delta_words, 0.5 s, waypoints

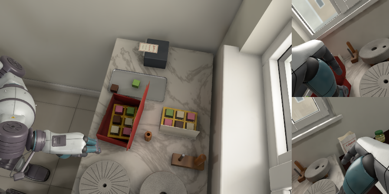R -233 815 -25, 62 53 58, 71 -9 -69, 69, tips 22 -5 153, 21 113 154, 9 55 93. L -152 826 205, 40 91 6, -91 40 -12, 18, tips 21 -31 153, 23 -84 154, 8 -54 93. Base. Camera 1792, 4 89 46, 100 -5 0

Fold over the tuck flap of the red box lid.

R right 63 up 47 away 51 tipnear 8 ccw 16 tipleft 13 close 29t500521500i500479500m500500500 L right 83 up 84 away 11 tipaway 6 cw 10 tipleft 6t500500500i500500500m500500500 B500500500
